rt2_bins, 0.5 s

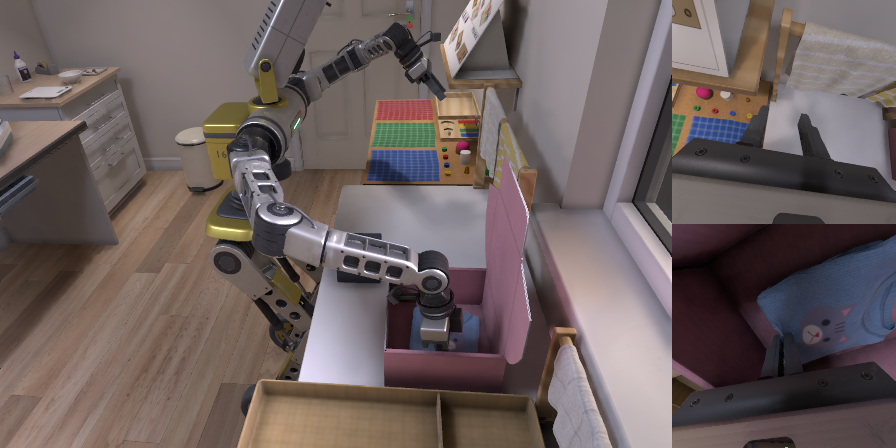R 500 -507 45, 16 -2 -99, 14 99 0, 4. L 492 238 326, 64 0 -77, -1 -100 0, 42. Base. Camera 442 -1194 810, -17 82 -55, 99 16 -6

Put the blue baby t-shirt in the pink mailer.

0 129 128 129 127 129 127 207 128 128 128 128 128 128 158 128 128 128
